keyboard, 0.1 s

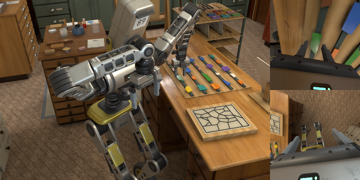R 13 579 841, 0 100 0, -73 0 -68, 110. L 260 889 1557, 0 100 0, 98 0 22, 47. Base. Camera 931, -3 54 84, 100 5 0

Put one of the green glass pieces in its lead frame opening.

L> f4
